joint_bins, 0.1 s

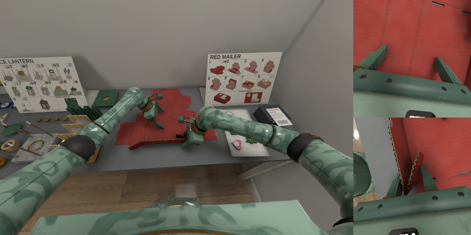R joints 53 34 -71 106 86 -81 -4, 414 -54 31, 0 43 -90, 100 -1 0, 39. L joints 54 14 -46 62 91 -90 -36, 565 61 18, 0 -50 -87, -100 -1 0, 109. Torso joints 295. Base. Head -3 53. Camera 156 -4 572, 60 -3 -80, -5 -100 0

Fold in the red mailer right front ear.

128 125 127 127 127 127 131 90 128 128 128 128 128 128 128 255 128 128 128 128 128 128
